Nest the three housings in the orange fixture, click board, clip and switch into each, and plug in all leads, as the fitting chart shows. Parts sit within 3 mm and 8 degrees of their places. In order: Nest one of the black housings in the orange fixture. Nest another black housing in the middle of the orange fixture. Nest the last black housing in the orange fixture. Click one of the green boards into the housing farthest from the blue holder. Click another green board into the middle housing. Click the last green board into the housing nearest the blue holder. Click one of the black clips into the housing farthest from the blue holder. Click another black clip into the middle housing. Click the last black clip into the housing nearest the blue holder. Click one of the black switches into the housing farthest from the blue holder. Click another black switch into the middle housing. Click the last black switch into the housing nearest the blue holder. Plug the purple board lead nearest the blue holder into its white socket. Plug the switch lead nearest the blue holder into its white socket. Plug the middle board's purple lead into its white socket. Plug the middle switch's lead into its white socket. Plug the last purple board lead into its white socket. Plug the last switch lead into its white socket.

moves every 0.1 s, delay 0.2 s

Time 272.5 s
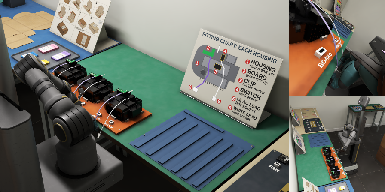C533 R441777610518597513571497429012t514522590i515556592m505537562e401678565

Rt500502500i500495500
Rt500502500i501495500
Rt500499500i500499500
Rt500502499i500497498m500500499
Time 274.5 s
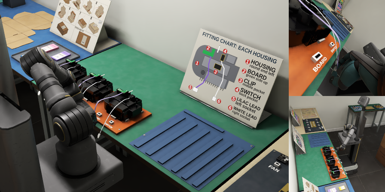C533 R440768609504600500570497429005t515526591i515549592m505538553e406672566

R513484524512500487500
R516493526513500488500
R517502522509500491500
R515507516505500495500
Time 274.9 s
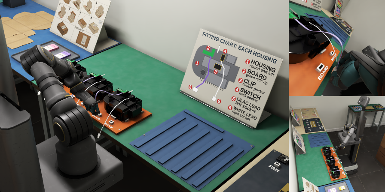C533 R443760616513599508570496429005t515526591i515549592m505538553e407670566

R509507508502500497500
R504504503501500499500
hold
hold
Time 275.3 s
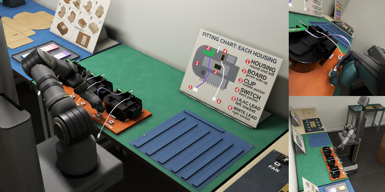C533 R448762622520597514570496428005t515526591i515549592m505538553e407674568

R500500499500505499500
R499501499501508498500
R499502499501508498500
R500503500
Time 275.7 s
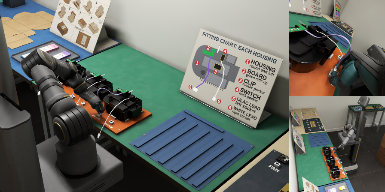C533 R448762622521597514567496426005t515526591i515549592m505538553e406675568

R501503500
R501503500
hold
hold
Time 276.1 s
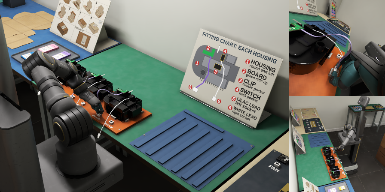C533 R447763622523596513563496423005t515526591i515549592m505538553e407677569

R501502499
R500504499
R500505500499499500500
R500506500499498500500
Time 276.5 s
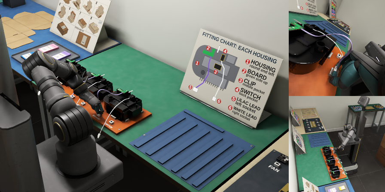C533 R447763622523596513563496423005t515526591i515549592m505538553e406677569

R501507500499500500500
R501507500500503500500
R502508500500502500500
R502508500500499500500
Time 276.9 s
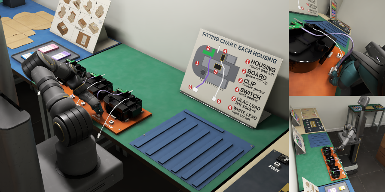C533 R447764622523596513564495423005t515526590i515549592m505538553e406678570

R502509500
R502508500
R502506500499501500500t502517492
R502507500
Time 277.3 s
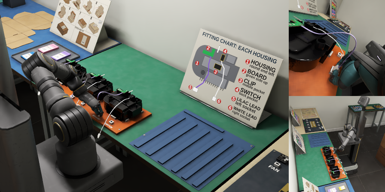C533 R447765622523596514564495423003t515528588i515549592m505538553e406678570

hold
R502507500500500501500
hold
hold
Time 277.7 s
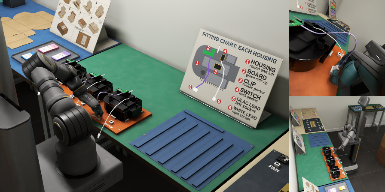C533 R447765622524596513563495423002t516528587i515549592m505538553e406679570

hold
R503505501t502519491i505478484
R504503501t502520491
R504504501
R504505501i505478483
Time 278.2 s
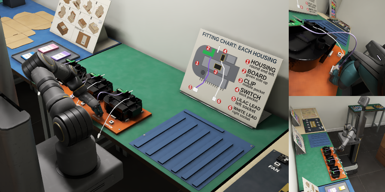C533 R447765622523596514563496423002t516528587i515549592m505538553e406679570

R504507501499497500500
R504508500499495500500
R503509500499499500500
R502510501500505501500
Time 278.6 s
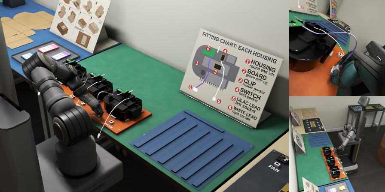C533 R447765622523596514565495424002t515529587i515549592m505538553e406679570

R503510501500504501500
R503510500499499501500
R504510500499496500500
hold
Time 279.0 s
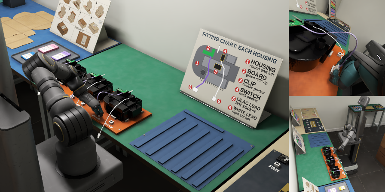C533 R447766622523596514563496422002t515529586i515549591m505538553e407679570

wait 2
R503508501t501510497i503487493
R504506501t500500501i500499500
R504504501t500499500i501500500
R504501500t500497501i500501500e498502500
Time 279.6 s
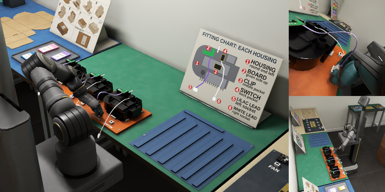C533 R447766622523596514565495425002t516529586i515550591m505538553e406679570

R503499500t500497502i500501500
R502498500t500496502i499502500
R502498500t500493503i499507500m500499503
Rt499491504i499506500m500500505
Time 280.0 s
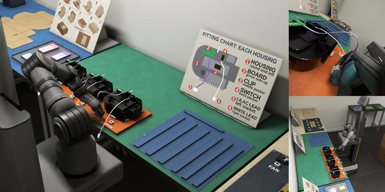C533 R448766622523596514565495424005t515527586i515551591m505538553e405679570

Rt499495503m500500505
Rt499500502m500500505
Rm500499504
Rt500502500m500499503
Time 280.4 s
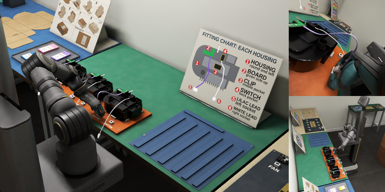C533 R448765622523596513565495425016t515519590i514557591m505538557e406679570

Rm500500502
hold
R500499499m500500501
R500497499
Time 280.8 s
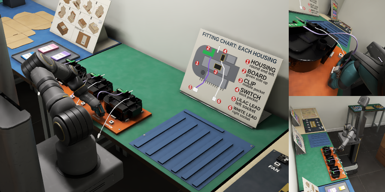C533 R448765622523596513565495425013t514521590i514558591m505537562e406679570

R499495498
R499493498
R499493497
hold
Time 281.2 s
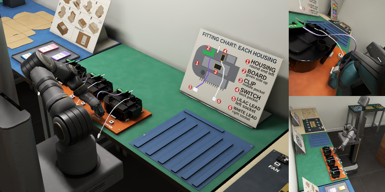C533 R447764622523596514565495425013t514521590i514558591m505537562e405678569

hold
hold
Rt500502500i500498500
Rt500505500i500495500
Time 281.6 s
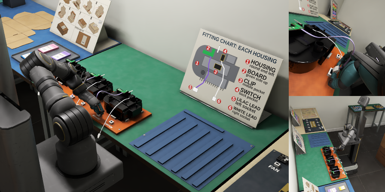C533 R447763621523596514565495425013t514521590i514558591m505537562e405677568

hold
Ri500495500
Ri500495500
Rt500501500
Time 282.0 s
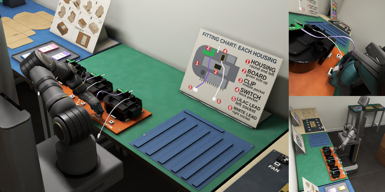C533 R447763621523596513565495425007t514525590i515553591m505537562e405677568

Rt501502499i501496498
Rt501511495i502489494m500500498
Rt502518490i504483489m500500497
Rt502519489i504482488
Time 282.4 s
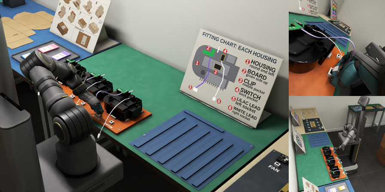C533 R447763621523596513565495425005t515526590i515550591m505537562e405677568

Rm500500497
Rt503519490
Rm500500497
Rt503519489
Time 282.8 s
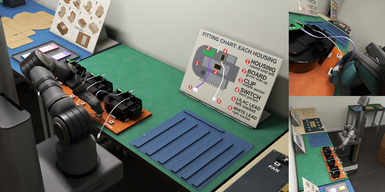C533 R447763621523596513565495425002t514528589i515549591m506537559e405677568

hold
Ri504482489m500500497
Rt503521487i504480487
R501500501t504522486i505479485
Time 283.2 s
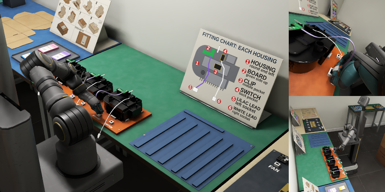C533 R447763621523596513565495425002t514528590i515549591m506537556e405677568

R502500501m500501498
R503500502t504522486
R503501501
R503501501
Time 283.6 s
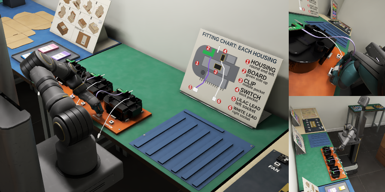C533 R447763622523596513565495425002t514528590i515549591m506537554e405677569

R502502501
R502502501
R501503500
R501503499
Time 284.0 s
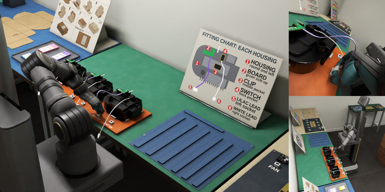C533 R448764622523596513565495425003t514528590i515549591m506538553e406678569

R500503499
R501503499
R501503500
R501503500
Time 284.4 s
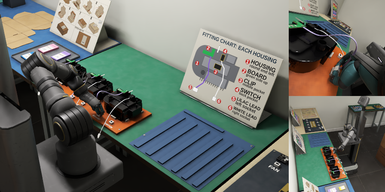C533 R448765622523596513565495424003t514528590i515549591m506538553e406678569

R501503500
R501503500
R501503500
hold
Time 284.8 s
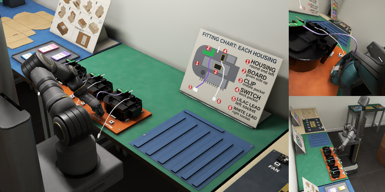C533 R448766622523596513565495424002t514528590i515549591m506538553e405679570

R501503500
hold
hold
R502501500
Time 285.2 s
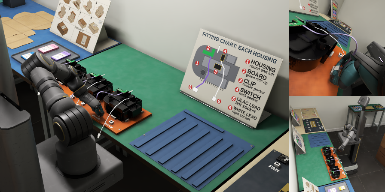C533 R448766622523596514565495424002t515528589i515549591m506538553e405679570

R502500500
R502498500
R501497500
R501497500
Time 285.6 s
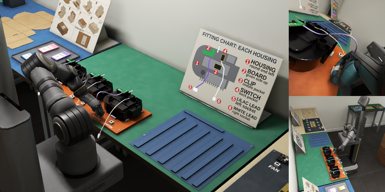C533 R448766622523596514565495424002t515528589i515549591m506538553e405679570

hold
hold
hold
Rt503521487i505479486
Rt502517491i504483490
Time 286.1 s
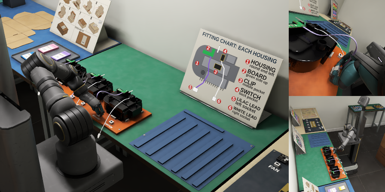C533 R448765622523596513565495425002t515528590i515549591m506538553e406678569

Rt502514493i503485492
Rt502512494i503486492
Rt501511495i502488493
Rt501510496i502489494
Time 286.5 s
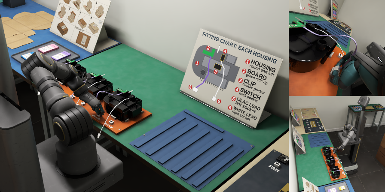C533 R448765622523596513565495425003t515528590i515549592m506538553e406678569

Rt501509496
Ri497490495
Ri501490495
R501497500t502509496i502491495
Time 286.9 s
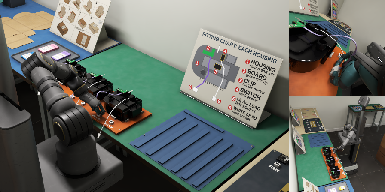C533 R448765622523596513565495425003t514527590i516549592m506538553e406678569

R501492499i502491495
R498485496499500502500
R493479489497499506500t501508497
R487484479494498510500
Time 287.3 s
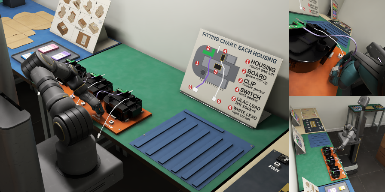C533 R448764622523596514565495425004t515527590i515549592m506538553e406678569

R483501468492497513500
R482520466490498513500
R486534474491498513500
R491535485492498511500
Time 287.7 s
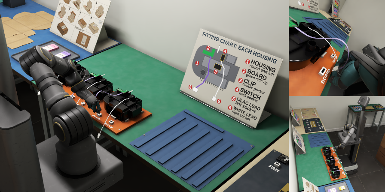C533 R443759616513599508567498426004t515527591i516549592m506538553e406670565

R495529493495499508500
R498518496497499505500
R499508498
hold
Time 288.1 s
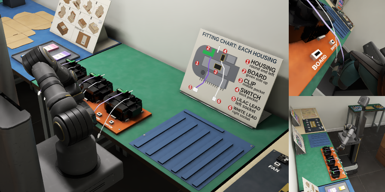C533 R438771608499600499569499428004t515527591i516549592m506538553e408672568

hold
hold
Rt500505498i500495498
Rt500501500i500499500
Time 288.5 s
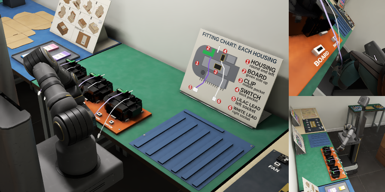C533 R438773608497600498570500428004t515527591i516549592m506538553e408673569

Rt500499500i500501500
Rt500498500i500501500
Ri500502499
Rt500497500i500502499
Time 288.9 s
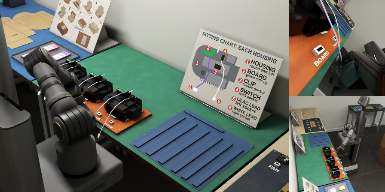C533 R438773608497600498570500428006t515525591i515551593m506538553e408673569

Rt499493500i499509499m500499503
Rm500499506
Rt500498500i499505500m500498506
Rm500500505
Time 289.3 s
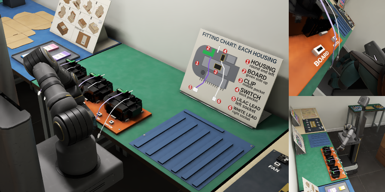C533 R438773608497600498570500428014t514520591i515556592m506537554e408673569

Rm500500504
hold
Rm500500502
hold
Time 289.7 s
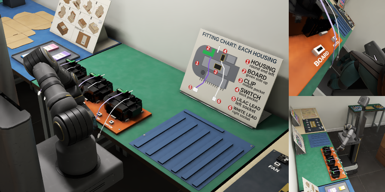C533 R438773608497600498570500428016t514519591i514559592m506536561e408673569

hold
R498497497502500498500i500499500
R495493494505500495500
R491487489509500491500
R489482487512500487500
R491478490514501485500
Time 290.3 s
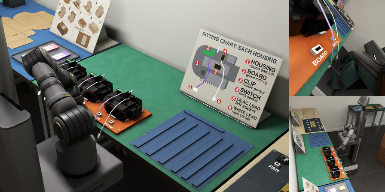C533 R437772607500600500570500428015t514520591i514559592m506536562e407672567

R495476495514501485500
R500479499512500488500
R502483501509500491500
R503490501505500495500
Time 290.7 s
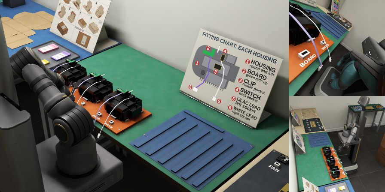C533 R434765604516597516569500428015t514520591i514558592m506536562e400667556

hold
R501499500500500499500
hold
hold
